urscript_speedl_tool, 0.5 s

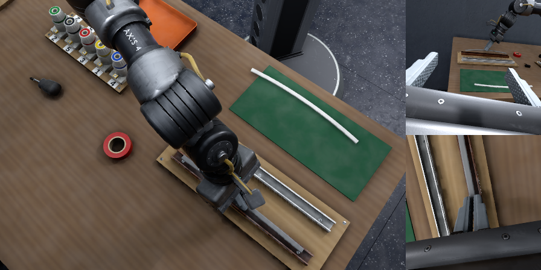R 56 646 122, 32 91 -27, -63 0 -77, 4. L 494 488 370, -74 7 -67, -66 8 74, 110. Camera 715, -3 93 37, 100 4 0

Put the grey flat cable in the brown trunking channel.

speedl(in_tool([-0.005, 0.002, 0.011, 0.00, 0.00, 0.00]), a=5) # right
rq_move(254) # right
speedl(in_tool([0.000, 0.000, 0.000, 0.00, 0.00, 0.00]), a=5) # left
rq_move(0) # left
